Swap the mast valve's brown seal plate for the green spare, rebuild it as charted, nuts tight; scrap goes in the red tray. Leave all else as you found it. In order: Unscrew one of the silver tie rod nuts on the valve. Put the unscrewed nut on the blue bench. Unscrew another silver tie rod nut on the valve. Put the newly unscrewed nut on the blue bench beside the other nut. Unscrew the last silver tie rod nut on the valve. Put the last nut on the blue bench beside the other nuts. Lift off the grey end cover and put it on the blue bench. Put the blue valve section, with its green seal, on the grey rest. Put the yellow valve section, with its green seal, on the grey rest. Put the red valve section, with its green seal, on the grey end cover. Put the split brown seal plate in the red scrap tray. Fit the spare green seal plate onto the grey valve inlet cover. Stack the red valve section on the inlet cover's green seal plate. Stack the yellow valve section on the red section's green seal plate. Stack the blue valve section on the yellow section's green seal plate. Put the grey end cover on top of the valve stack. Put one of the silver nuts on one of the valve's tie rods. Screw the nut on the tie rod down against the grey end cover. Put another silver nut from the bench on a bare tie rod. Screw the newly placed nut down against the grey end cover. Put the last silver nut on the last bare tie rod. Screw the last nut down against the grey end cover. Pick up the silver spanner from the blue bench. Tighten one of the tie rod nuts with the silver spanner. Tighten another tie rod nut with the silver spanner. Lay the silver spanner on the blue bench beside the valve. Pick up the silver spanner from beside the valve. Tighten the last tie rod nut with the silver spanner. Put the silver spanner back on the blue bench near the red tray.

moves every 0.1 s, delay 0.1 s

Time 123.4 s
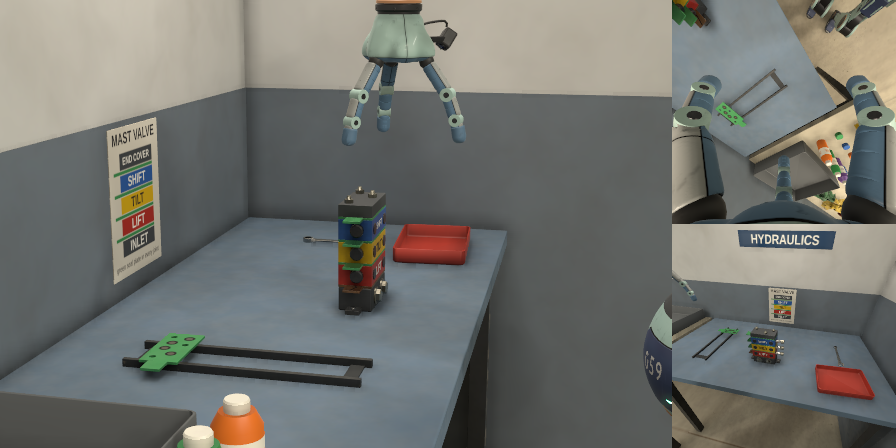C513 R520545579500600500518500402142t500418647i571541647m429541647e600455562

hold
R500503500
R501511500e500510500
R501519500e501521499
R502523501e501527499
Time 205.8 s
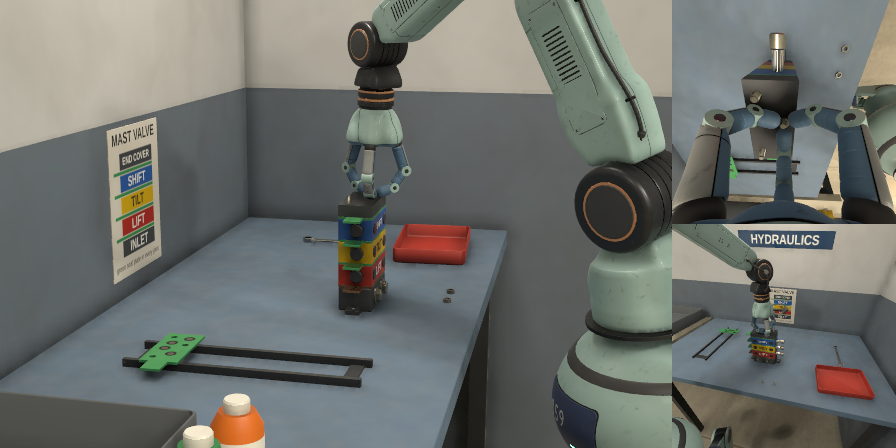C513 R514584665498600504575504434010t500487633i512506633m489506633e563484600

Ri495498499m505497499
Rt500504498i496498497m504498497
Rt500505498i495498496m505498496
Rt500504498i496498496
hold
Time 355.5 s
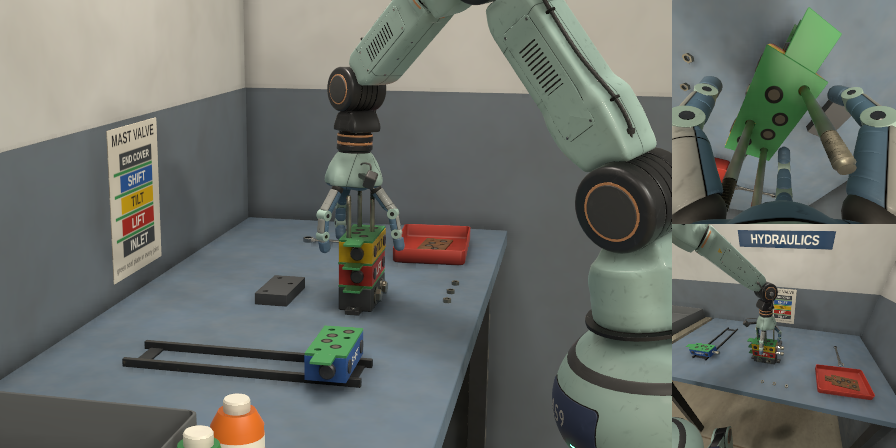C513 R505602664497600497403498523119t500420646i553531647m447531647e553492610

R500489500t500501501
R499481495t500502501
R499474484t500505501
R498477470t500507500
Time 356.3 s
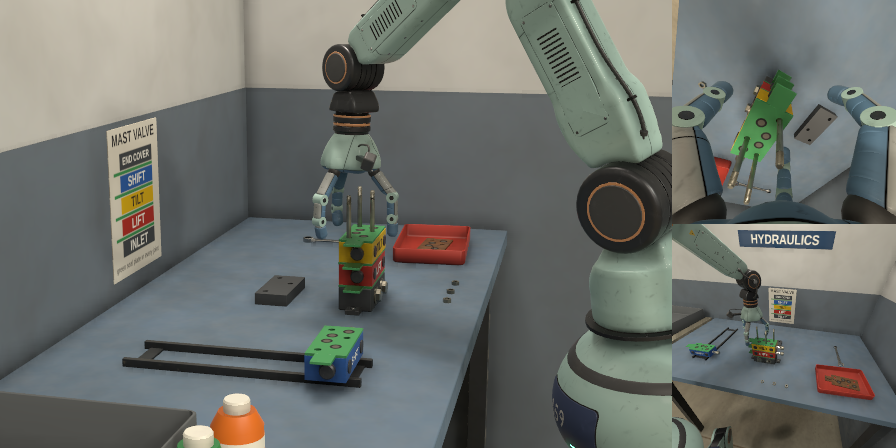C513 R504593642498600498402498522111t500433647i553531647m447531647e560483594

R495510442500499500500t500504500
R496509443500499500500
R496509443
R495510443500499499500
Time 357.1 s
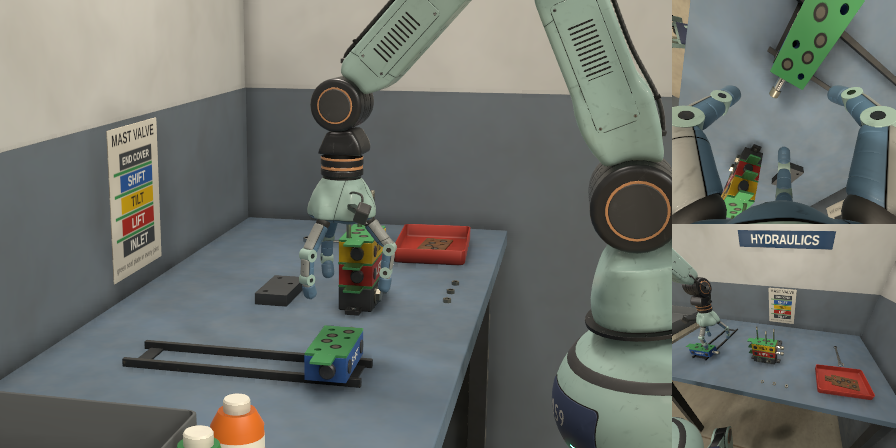C513 R501602592499600500402499521107t500439647i553531647m447531647e564481579

R495508451
R496507460499500499500
R498505474
R499503484
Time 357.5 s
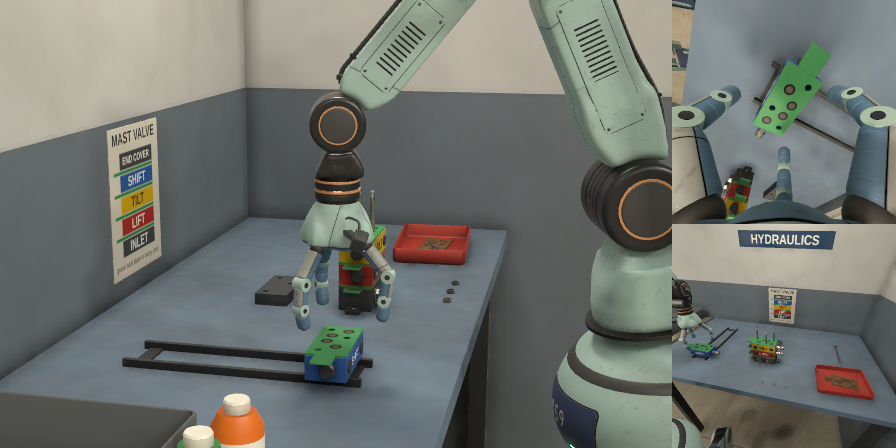C513 R500605572500600500402500520107t500439647i553531647m447531647e561482575

hold
R499500499
hold
R500500500
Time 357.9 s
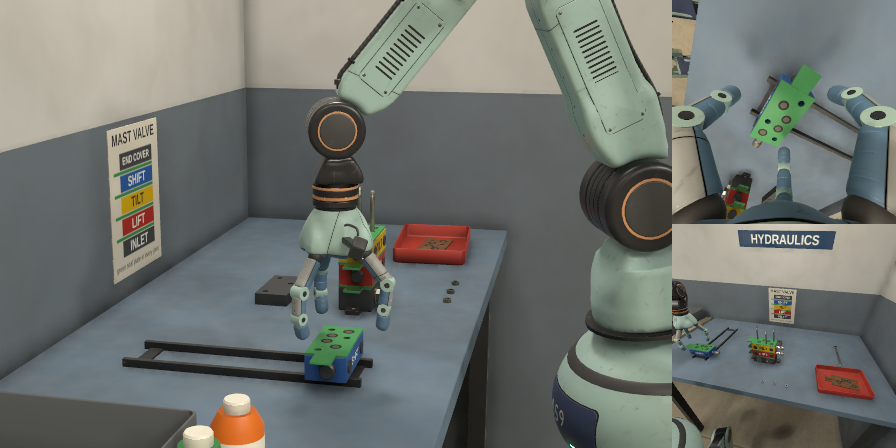C513 R500606569500600500402500520107t500439647i553531647m447531647e561482575

R499502503
R495505509
R492510515
R489515520
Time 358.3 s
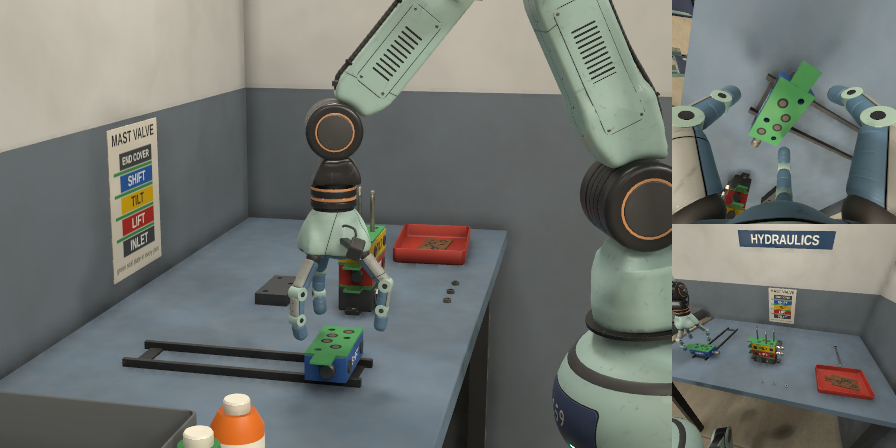C513 R498607572500600500402500520107t500439647i553531647m447531647e558483576

R490519519501501501500
R494522511
R499522503500500500500
R500520500
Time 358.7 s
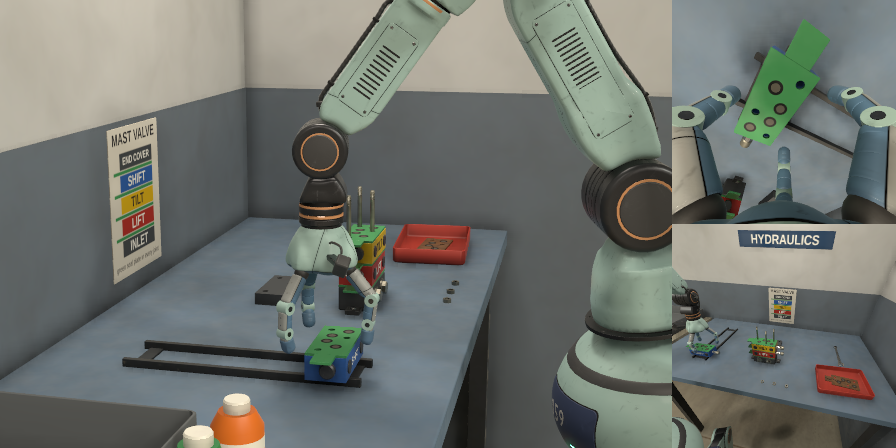C513 R495616578500600500402500521107t500439647i553531647m447531647e550488577

R500514500
R500507500
hold
hold
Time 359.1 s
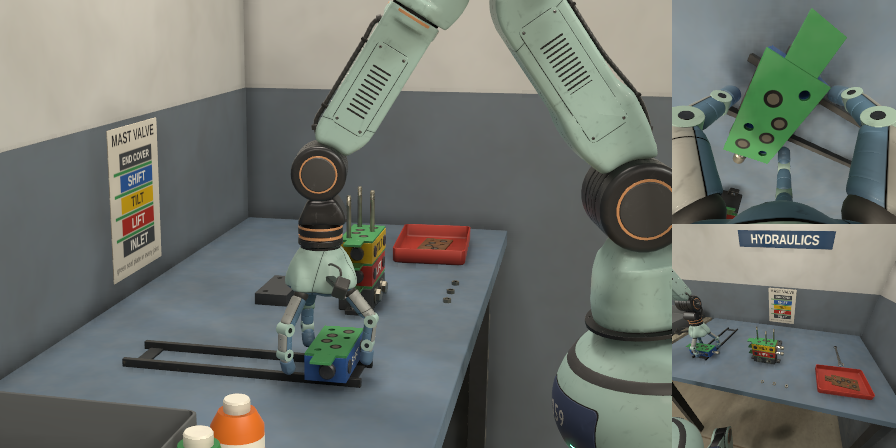C513 R495621578500600500402500521107t500439647i553531647m447531647e547489577

Rt500509500i491494500m509495500
Rt500511500i490494500m510494500
Ri490494500m510494500
Rt500501500i490494500m510494500
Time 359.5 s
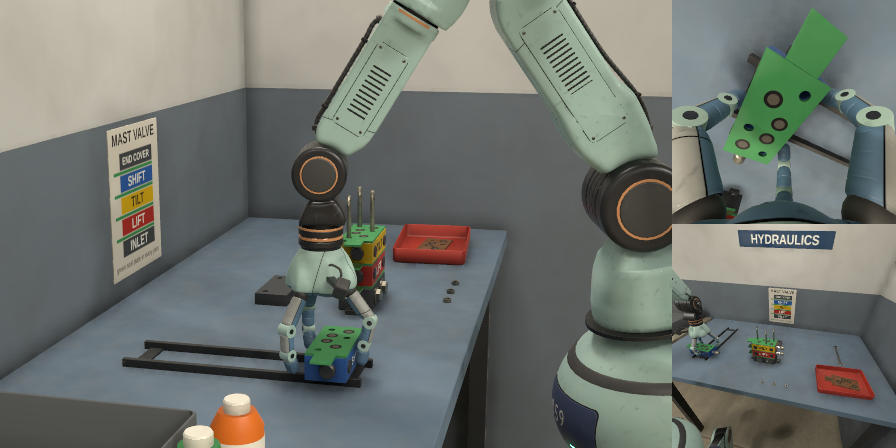C513 R495621578500600500402500521087t500447647i544526647m456525647e547489577

Rt500493500i490494500m510494500
Ri490494500m510494500
Rt500501500i498499500m502499500
Rt500514500i491495498m509495498
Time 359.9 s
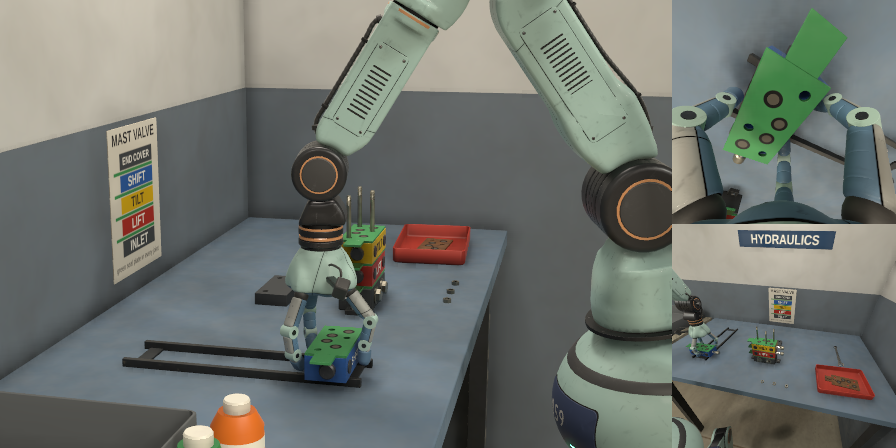C513 R495621578500600500402500521075t500442647i534520647m466520647e547489577

Rt500511500i495497500m505497500
Rt500499500
Rt500507499i494496498m506496498
Rt500517497i483490493m517490493
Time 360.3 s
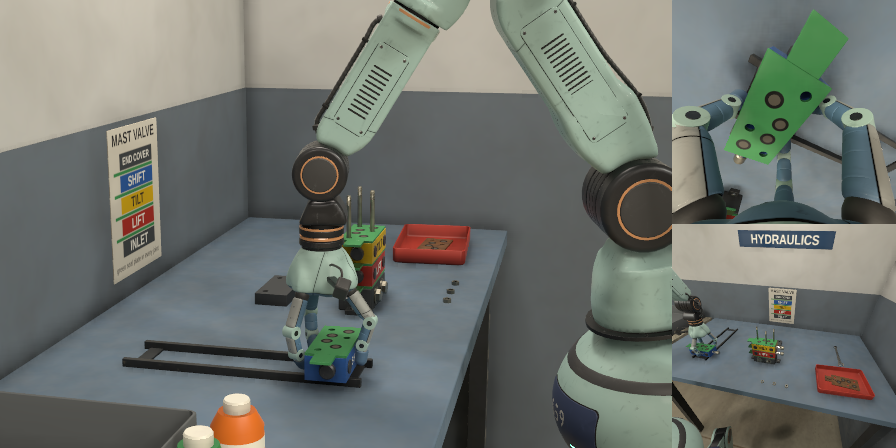C513 R495621578500600500402500521063t500447647i529517646m472517646e548489577

Rt500527495i474485487m525485487
Ri480486490m520486490
Rt500531493i486485492m514485492
Rt500530494i493484495m508484495
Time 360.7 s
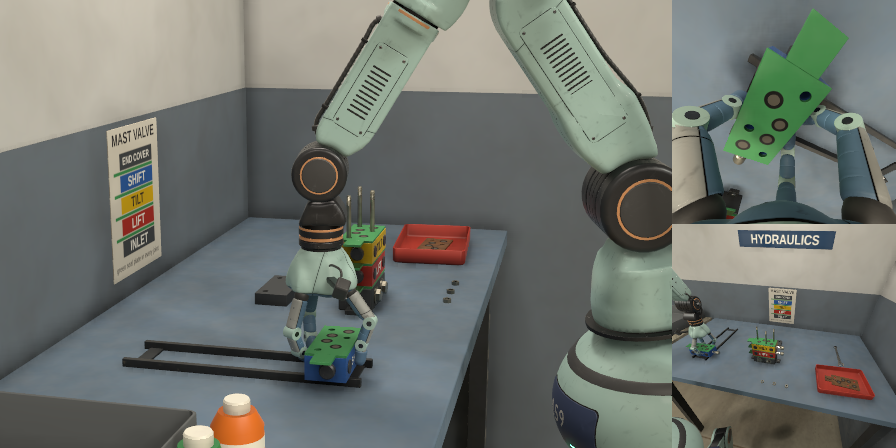C513 R495621578500600500402500521045t500449646i514515642m486515642e547489577

Rt500529494i494484495m506484495
Ri494483495m506483495
hold
R500497500i495482494m505482494
R500491500
R500481500i496481494m504481494
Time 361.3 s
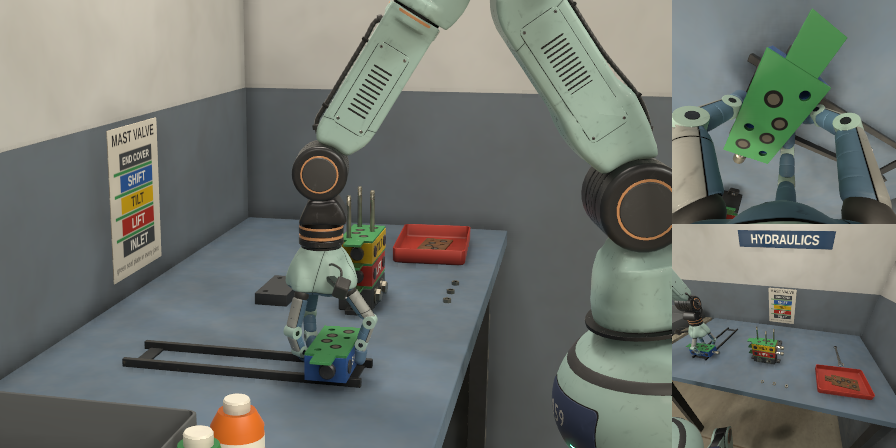C513 R495620578500600500402500521046t500448646i515514643m485514643e548489577

R500469501
R500460506i497481494m503481494
R499449514
R499449524i499481495m502481495
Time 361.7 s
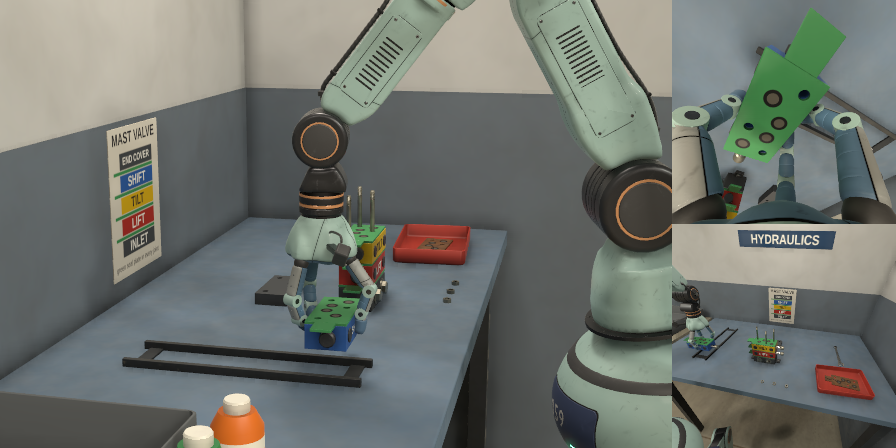C513 R495605581499600500402499521046t500448647i515513643m485513643e559483578

R498459535
R498468543i500481495m501481495
R497472545
R497473546
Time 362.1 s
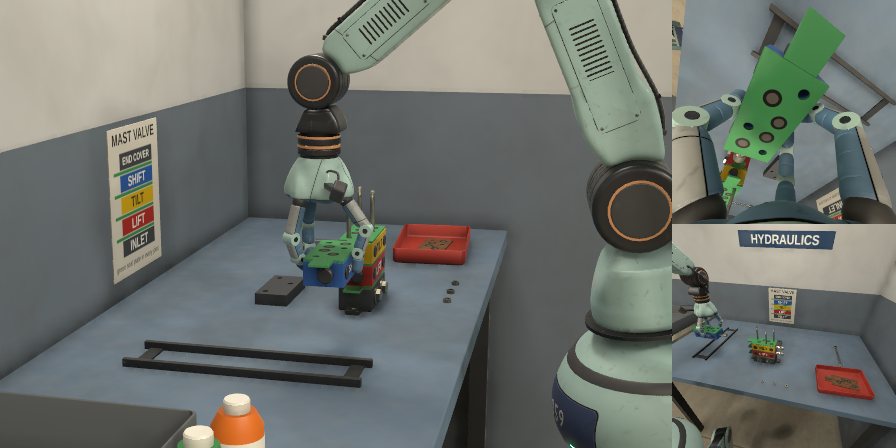C513 R493590598499600499402500521046t500447647i516513643m485513643e564481581

R498474546
R498475547501501499500
R498476547
R497477547
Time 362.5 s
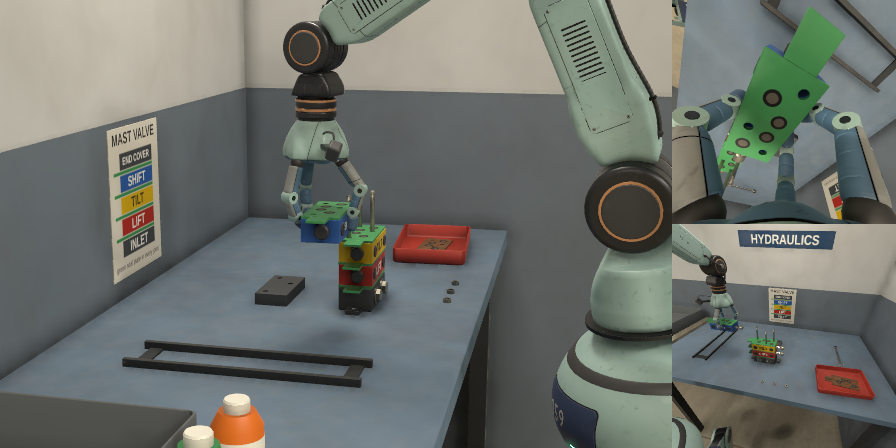C513 R492580619500600500402500521046t500447647i516513643m485513643e563481586

R497480548m500481495
R498484546
R498487543
R498489541
